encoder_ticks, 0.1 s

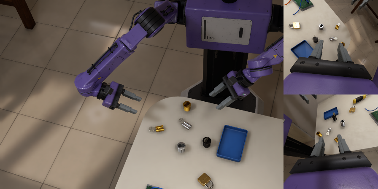R joints 130 0 -42 88 126 -139 99, 500 -307 159, 2 88 -48, 97 -13 -19, 44. L joints 157 28 36 123 -5 -21 157, 456 2 194, 30 -65 -70, -84 -53 13, 48. Torso joints 637. Camera 1318 47 1509, -53 -21 -82, -21 97 -11
3528,2044,1566,3054,3486,463,3174,44,3836,2362,2458,3446,1989,1814,3835,48,637

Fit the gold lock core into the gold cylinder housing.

3451,2011,1579,2972,3472,456,3122,44,3786,2339,2480,3551,1920,2025,3761,48,636
